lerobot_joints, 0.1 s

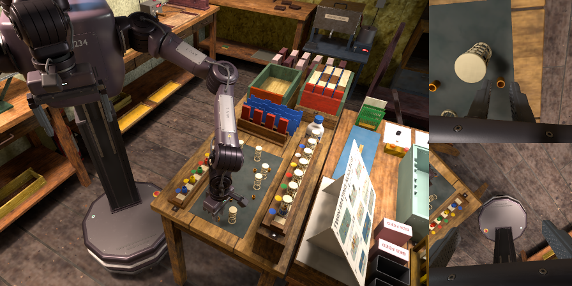R joints 165 -1 -141 98 -24 68 -165, 443 -12 495, 0 0 -100, 0 -100 0, 110. L joints 62 44 -84 69 -69 -14 138, 518 300 36, 0 0 -100, 44 -90 0, 24. Torso joints 791. Base. Camera 986 46 864, -66 33 -68, 43 90 2
{"right_j1.pos": 165.0, "right_j2.pos": -0.5, "right_j3.pos": -141.2, "right_j4.pos": 98.4, "right_j5.pos": -24.4, "right_j6.pos": 67.6, "right_j7.pos": -164.9, "right_grip.pos": 100, "left_j1.pos": 61.6, "left_j2.pos": 43.9, "left_j3.pos": -83.8, "left_j4.pos": 69.3, "left_j5.pos": -69.3, "left_j6.pos": -13.8, "left_j7.pos": 137.6, "left_grip.pos": 22, "t1.pos": 790.7, "forward.pos": 0.0, "left.pos": 0.0, "turn_left.pos": 0.0}

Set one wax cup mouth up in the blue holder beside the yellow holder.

{"right_j1.pos": 165.0, "right_j2.pos": -0.5, "right_j3.pos": -141.2, "right_j4.pos": 98.4, "right_j5.pos": -24.4, "right_j6.pos": 67.6, "right_j7.pos": -164.9, "right_grip.pos": 100, "left_j1.pos": 61.1, "left_j2.pos": 43.2, "left_j3.pos": -84.0, "left_j4.pos": 68.1, "left_j5.pos": -68.5, "left_j6.pos": -13.9, "left_j7.pos": 137.0, "left_grip.pos": 22, "t1.pos": 790.7, "forward.pos": 0.0, "left.pos": -0.1, "turn_left.pos": 0.0}
